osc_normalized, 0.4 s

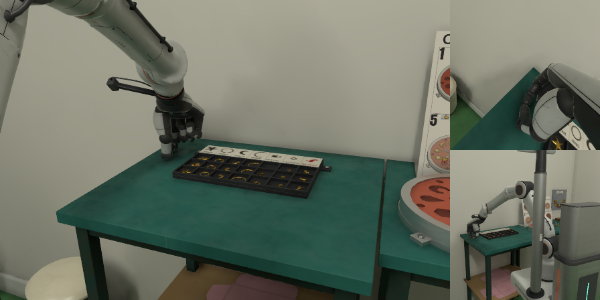R 705 295 847, -2 7 -100, 90 43 1, 0, tips 25 56 154, 26 78 156, 9 61 95, -14 57 85, -30 57 76. Base. Camera 16 -345 1198, 78 53 -34, 56 -83 -2

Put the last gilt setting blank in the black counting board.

[-0.007, -0.003, 0.032, 0.000, 0.000, 0.000, 1.00, 0.001, 0.006, 0.002, 0.000, 0.000, 0.000, 0.000, 0.007, -0.019, -0.003, 0.004, -0.019, -0.003, 0.006, -0.015, 0.000, 0.000, 0.000]
